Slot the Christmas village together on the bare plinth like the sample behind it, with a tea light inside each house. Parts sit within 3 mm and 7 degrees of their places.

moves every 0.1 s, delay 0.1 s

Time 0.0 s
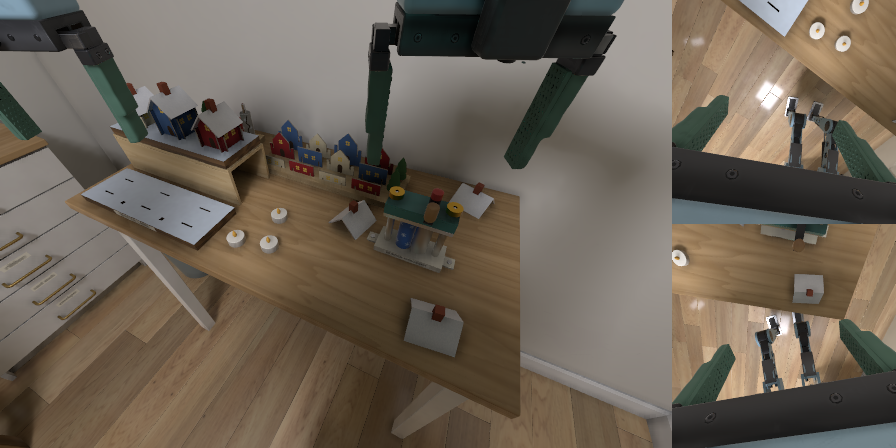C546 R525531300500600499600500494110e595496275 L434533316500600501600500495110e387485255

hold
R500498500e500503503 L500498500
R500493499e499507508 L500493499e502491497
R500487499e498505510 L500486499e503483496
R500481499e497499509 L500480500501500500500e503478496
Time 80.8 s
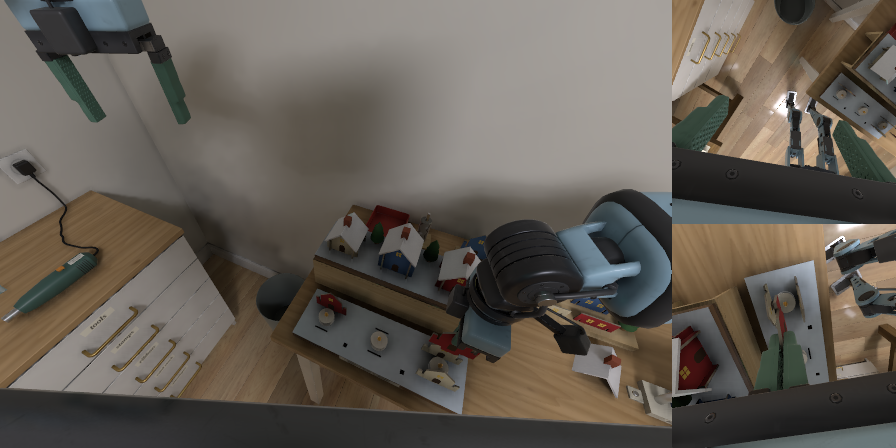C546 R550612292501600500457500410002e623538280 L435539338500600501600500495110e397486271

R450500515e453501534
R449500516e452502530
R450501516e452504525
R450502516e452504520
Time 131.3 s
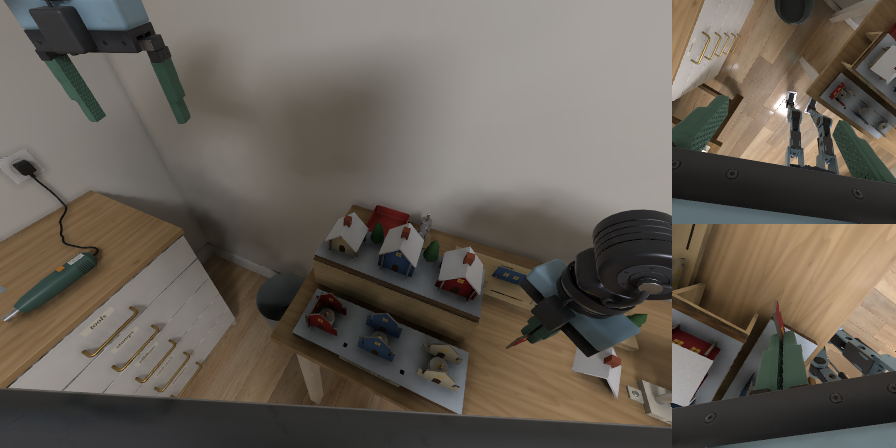C546 R578609291501600500535499406002e642541252 L435539338500600501600500495110e397486271

R447500507500486501500e467494554
R447500509500486501500e462496552
R448500512500486500500e457497549
R449499516500486500500e454498544
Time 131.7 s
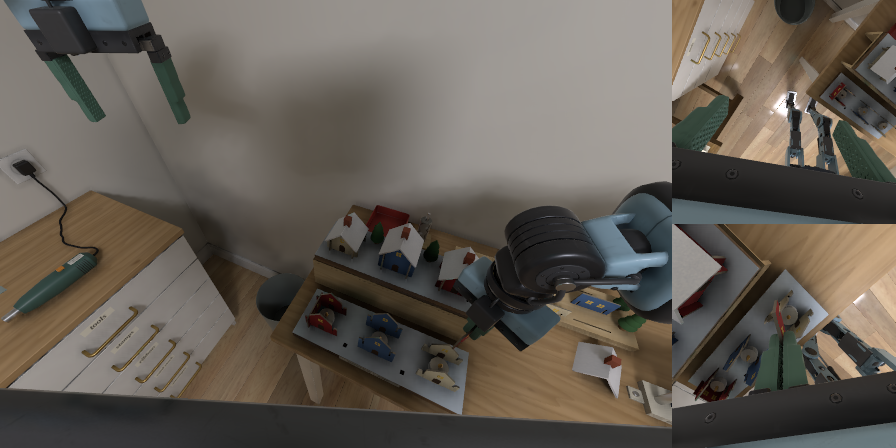C546 R555609294501600500554499416002e627538275 L435539338500600501600500495110e397486271

R450500518500486501500e455499537
R450501519500486501500
R451503519501487501500
R451506519501486501500
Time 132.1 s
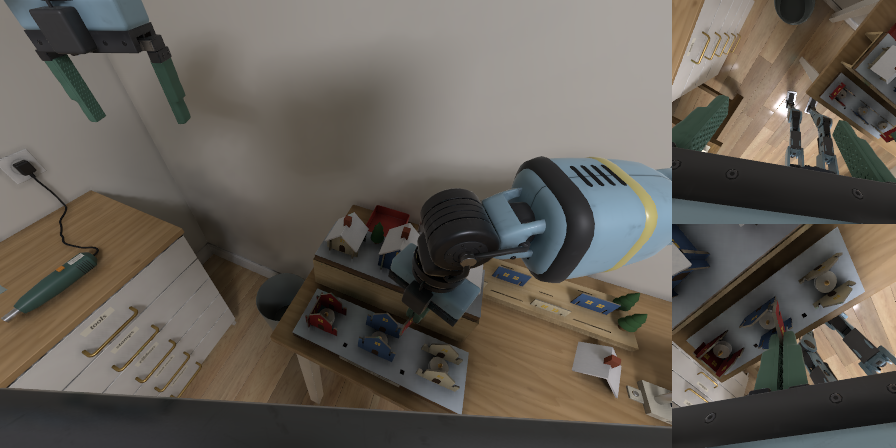C546 R533609302501600499571499429002e607538292 L435539338500600501600500495110e397486271

R453512518501486500500
R455518518500487500500
R463527515500487501500
R472533512501488501500e470518507
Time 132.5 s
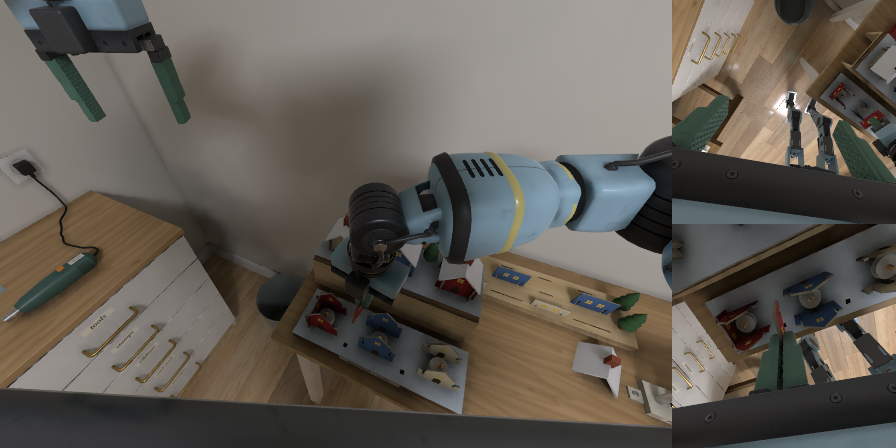C546 R512614310501600500584499445002e586542302 L435539338500600501600500495110e397486271

R485531507501491500500
R494523503501495500500
R499512501
hold
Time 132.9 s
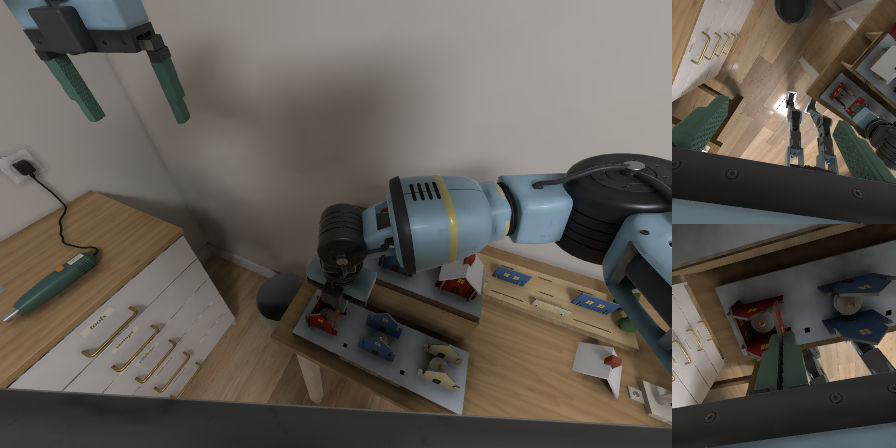C546 R504626313500600500590500457002e577549303 L435539338500600501600500495110e397486271

hold
hold
R500501500
R500502500
R499504500499500499500
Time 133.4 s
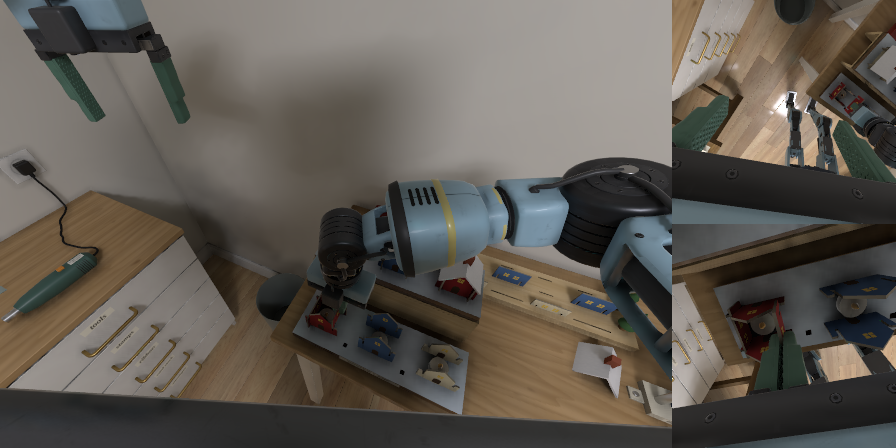C546 R504628313500600501590500457002e577550303 L435539338500600501600500495110e397486271

R498505500
R499506500
R500506500
R500506500
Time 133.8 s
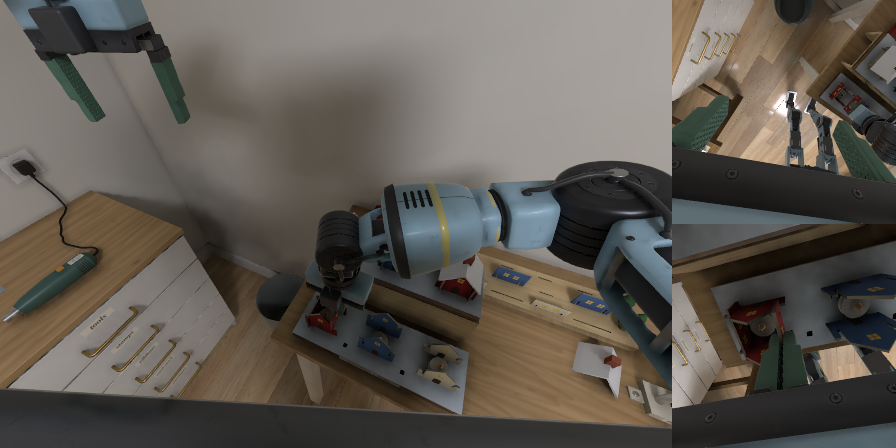C546 R504630313501600500590499457002e575551304 L435539338500600501600500495110e397486271

R499506500
R499505500
R499505500
R499506501
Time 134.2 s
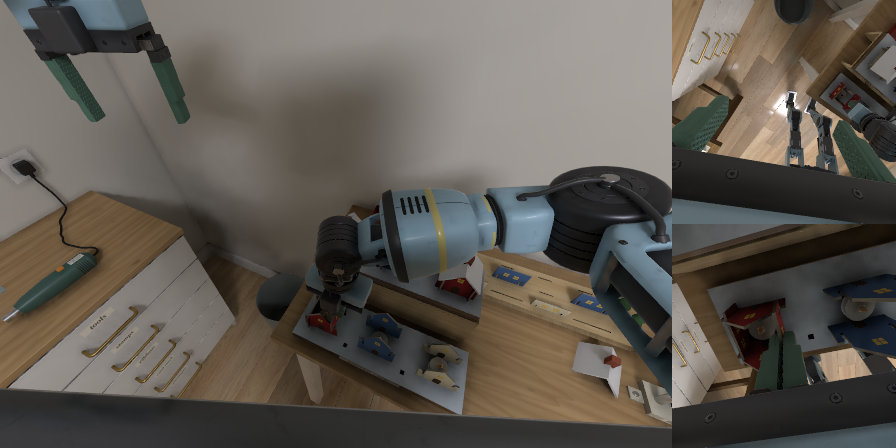C546 R503632313501600500590499457002e575553303 L435539338500600501600500495110e397486271

R500506501
R500506500
R500506500
R500505500
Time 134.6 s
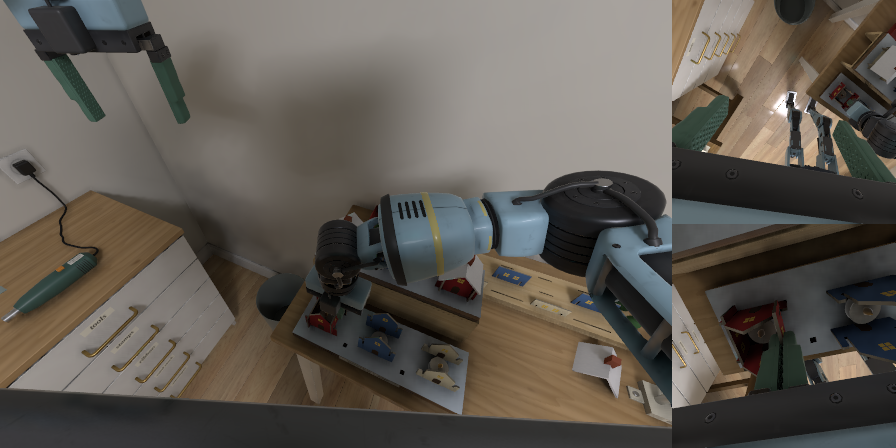C546 R503635313501600500590499457002e574554303 L435539338500600501600500495110e397486271

R500505500
R500506500
R500506500
R500505500
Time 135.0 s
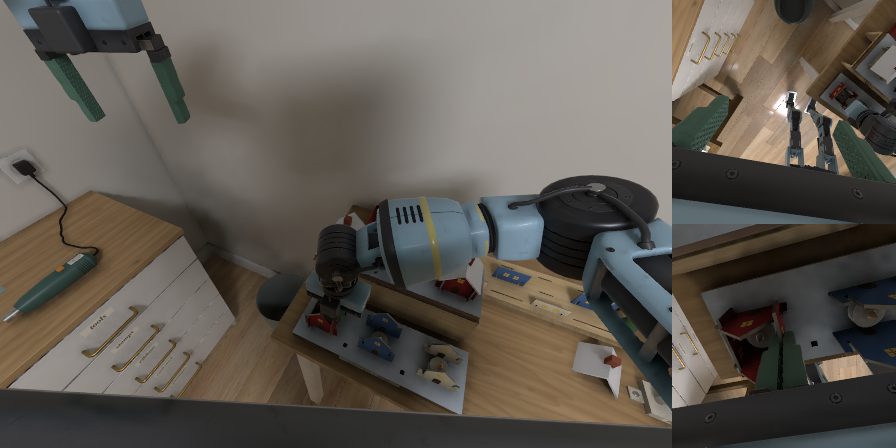C546 R503637313501600500590499457002e574556303 L435539338500600501600500495110e397486271

R500505500
R500506500
R500506500
R500506500
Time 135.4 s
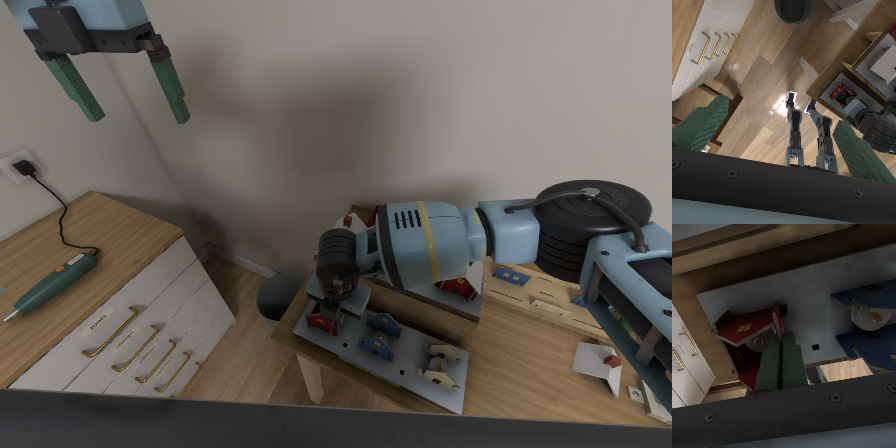C546 R503640313501600500590499457002e574557303 L435539338500600501600500495110e397486271

R500505500
R500503499
hold
hold
R500502499
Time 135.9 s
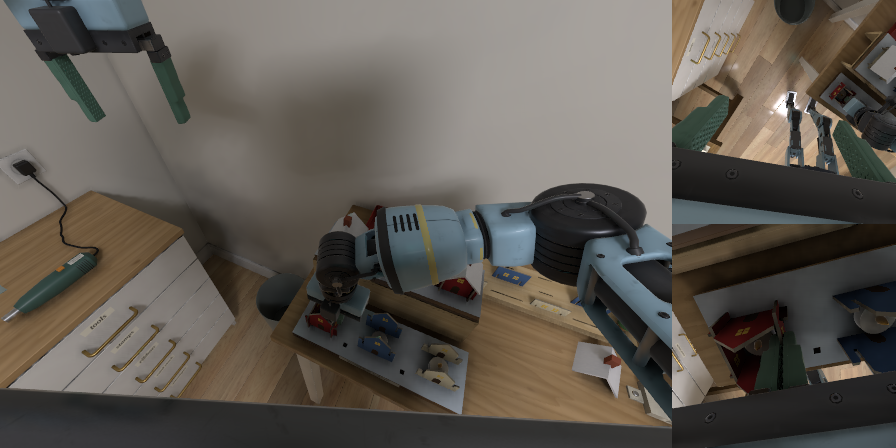C546 R503641313501600500590499457002e573558303 L435539338500600501600500495110e396486271

R500501499500500500512
hold
R501500500
hold
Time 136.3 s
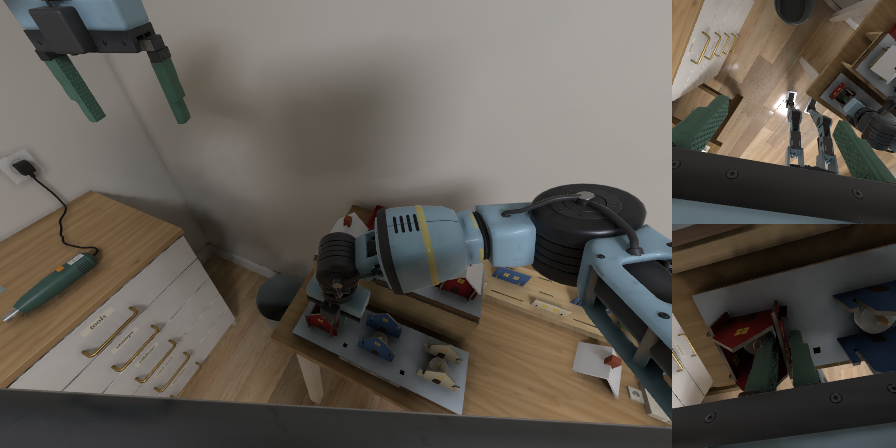C546 R503641313501600500590499457014e573558303 L435539338500600501600500495110e397486271

R500498500
R500491500
R500480500500501500500
R501466501500505500500
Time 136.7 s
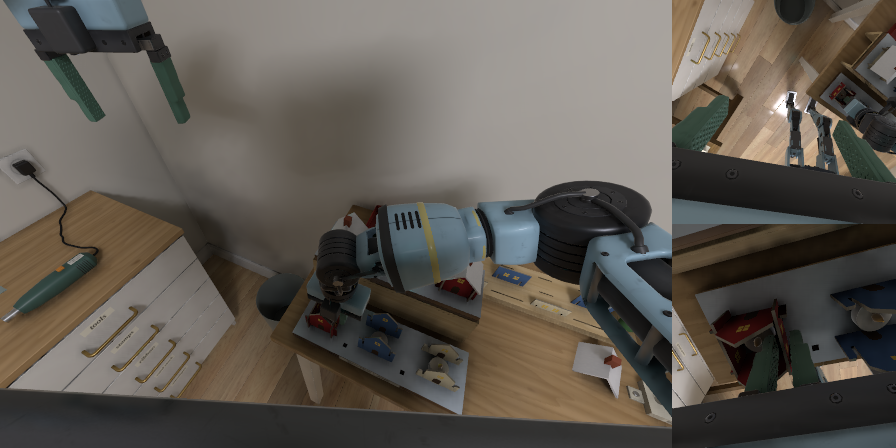C546 R504638313501600500590499457014e574557303 L435539338500600501600500495110e397486271

R502455500500510500510
R506449501500513500500
R509448502499514500500e513468498
R515450505499515500500
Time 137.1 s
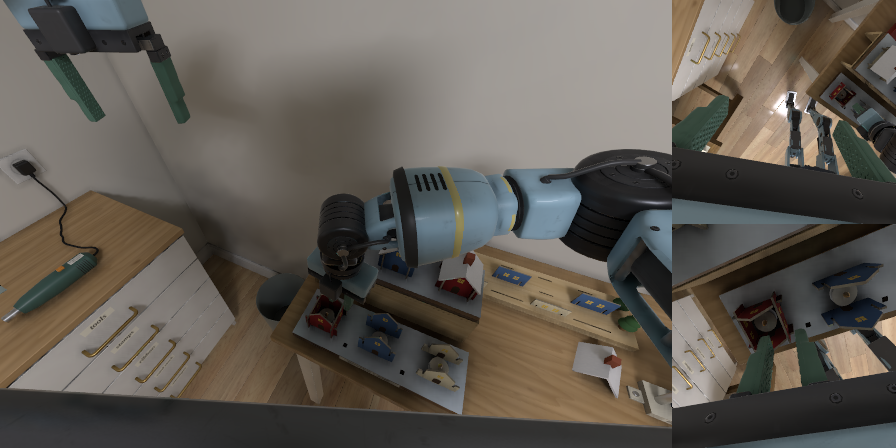C546 R505619314501600500583499444024e578547303 L435539338500600501600500495110e397486271

R521451506500515500500
R528457507499515500500
R535461510499515500500
R542471511500515499500
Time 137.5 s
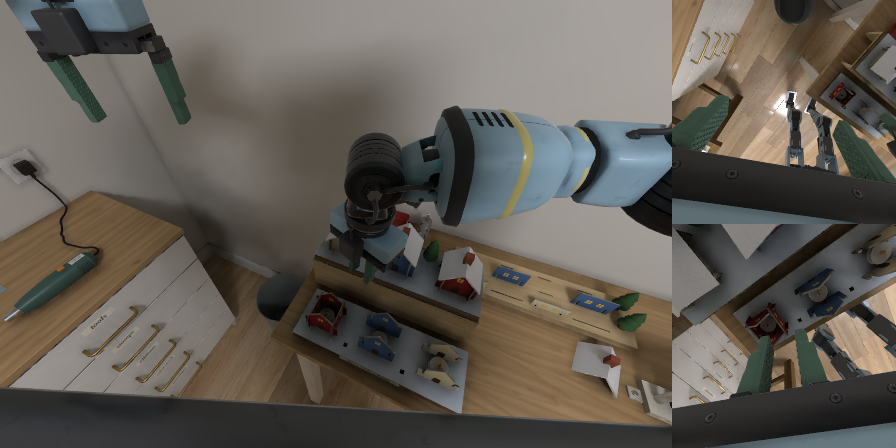C546 R515598317500600499568499426024e588535301 L435539338500600501600500495110e397486271

R547479512500515499500
R550488513500514500500
R552494514500514500500e538497478
R553498515500515500500e534498478
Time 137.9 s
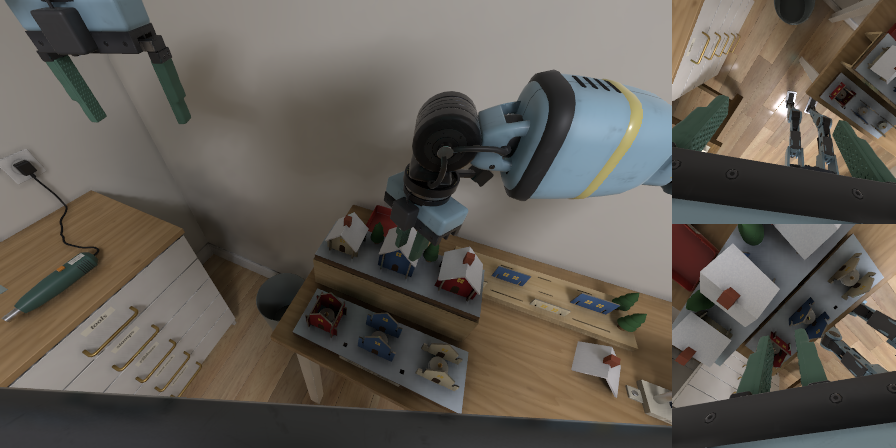C546 R536591322500600499550499413024e604531293 L435539338500600501600500495110e397486271

R553499515500515500500
R553500514500515499500
R553500514500515499500
R553500514500515500500
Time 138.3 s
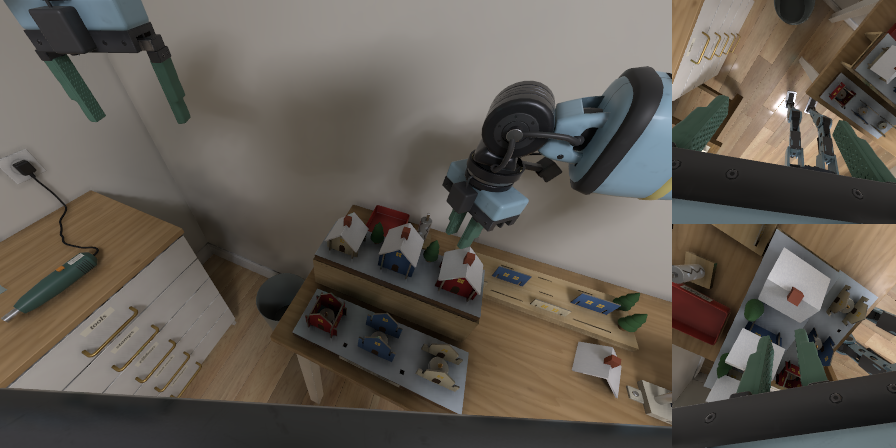C546 R559590328500600499529499404024e618531283 L435539338500600501600500495110e396486271

R553501514500515500500
R552502514500515499500e516501482
R552505514500515499500e514501483
R550510513501514500500
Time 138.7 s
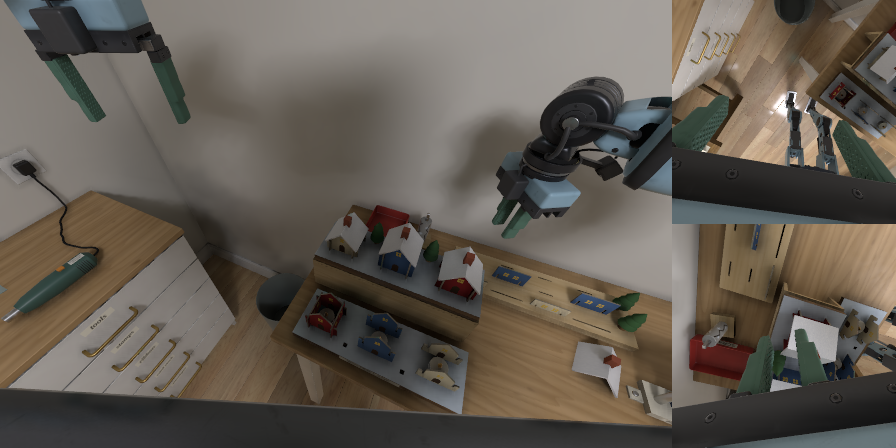C546 R582591334500600499506499400024e627533274 L435539338500600501600500495110e396486271

R548518512500514500500
R544528512500515499500
R538536511500515499500
R529543508501515500500
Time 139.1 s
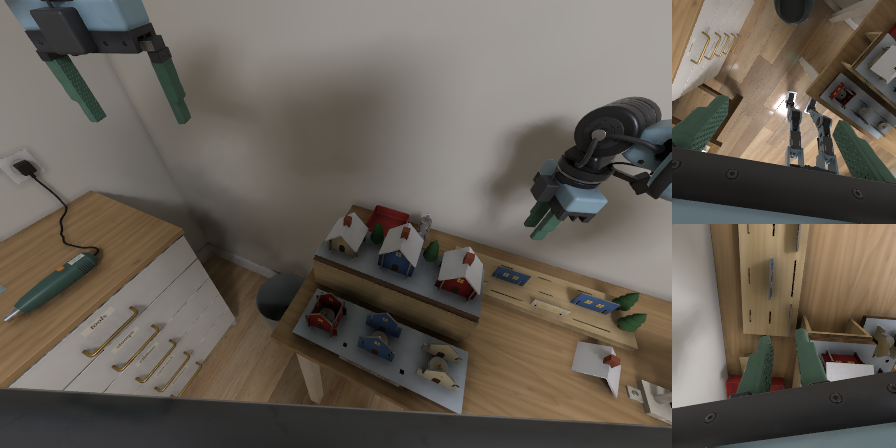C546 R602600339500600499484499401024e632537270 L435539338500600501600500495110e396486271

R521547505501515500500
R514549503500514500500e497516504
R508548503500513500500e495515506
R504538502501509499500
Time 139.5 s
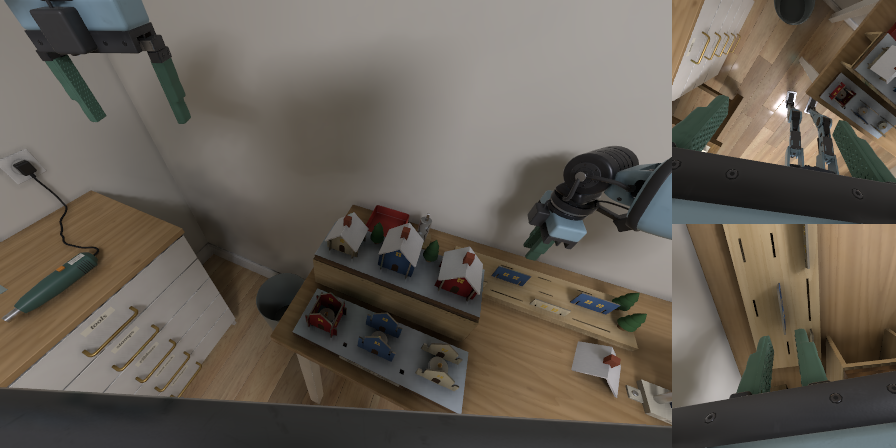C546 R611621341500600499463499407024e631545270 L435539338500600501600500495110e396486271

R501526500501505499500
R500512500
hold
hold
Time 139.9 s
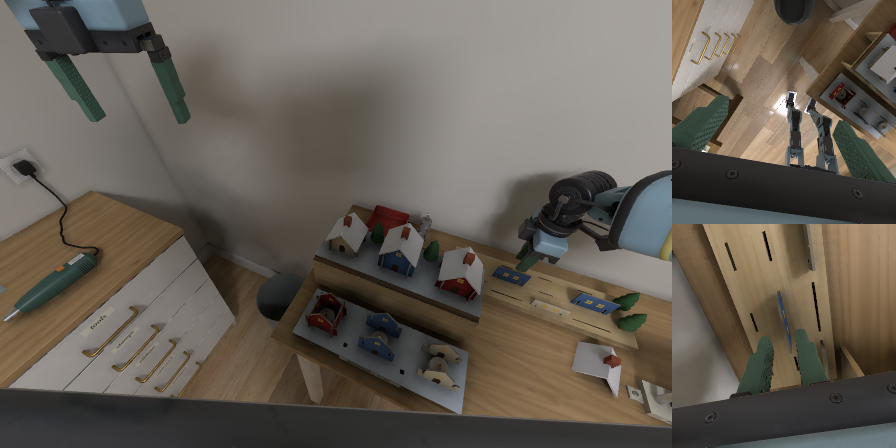C546 R611630341501600500457500410024e630549272 L435539338500600501600500495110e397486271

R500500500
R500501500
R500506499
R500512499499499501500
R501518499
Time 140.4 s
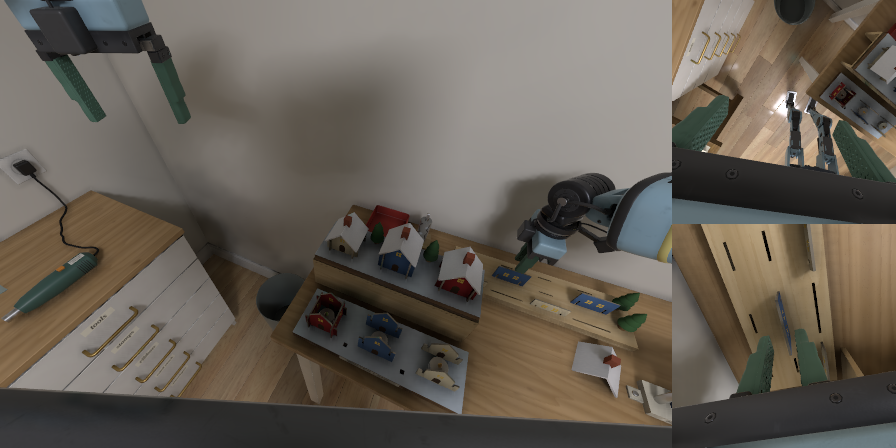C546 R611632341500600500457500410024e630550272 L435539338500600501600500495110e397486271

R500520500
R500519500
R500515500
R500508500
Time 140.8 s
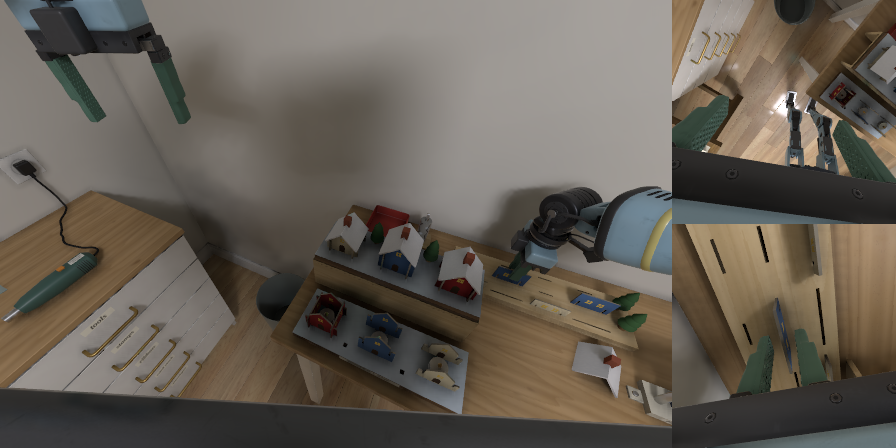C546 R611640341500600499457499409024e628554273 L435539338500600501600500495110e397486271

hold
hold
R500500500500500500476
hold
hold
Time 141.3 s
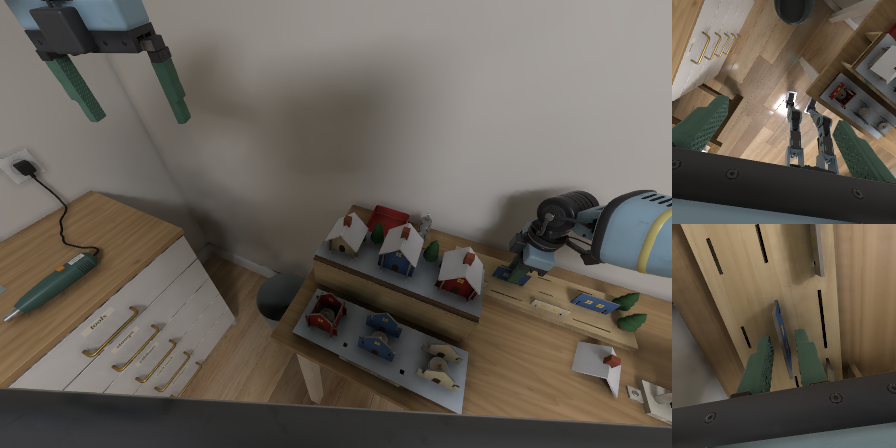C546 R611641341500600499457499409019e628555274 L435539338500600501600500495110e397486271

hold
hold
hold
R500491500
R500480500500499500500
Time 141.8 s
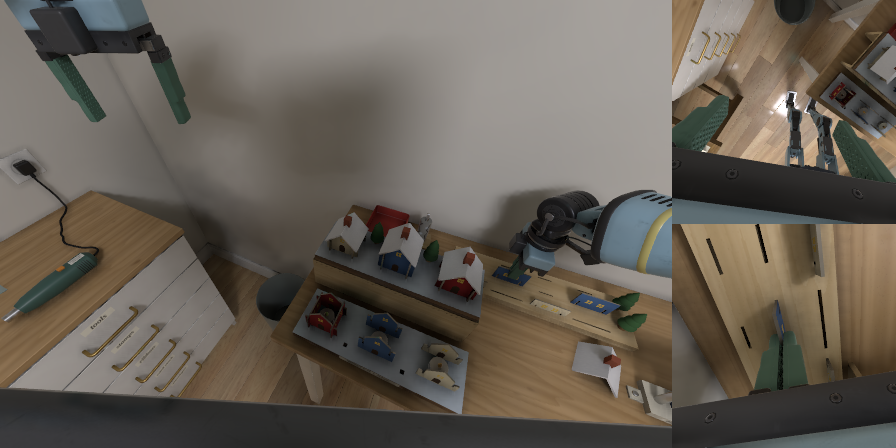C546 R611641341500600499457499410002e628555274 L435539338500600501600500495110e397486271

R499466499500494500500
R498456497500489500500
R496451495500486500500
R493450492500485500500e508477490
